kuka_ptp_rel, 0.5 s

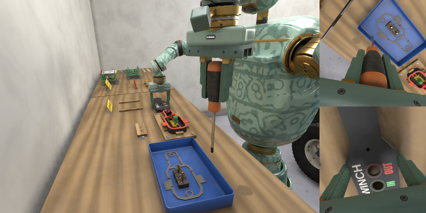R joints 102 61 -105 117 112 -93 -6, 437 -282 27, 0 1 -100, -100 -1 0, 78. L joints 149 60 -121 105 156 -120 113, 445 337 263, -1 0 -100, 53 -85 0, 29. Torso joints 274. Base. Camera 619 662 375, -17 -92 -35, -98 20 -5

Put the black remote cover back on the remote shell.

R: PTP_REL {A1 11.81, A2 -8.11, A3 0.47, A4 1.94, A5 13.86, A6 -6.75, A7 11.21}
R: GRIP(69.4)
L: PTP_REL {A1 -0.28, A2 -0.04, A3 0.03, A4 0.00, A5 -0.23, A6 0.22, A7 -0.10}
L: GRIP(0.0)
SET_torso({t1 1.1})
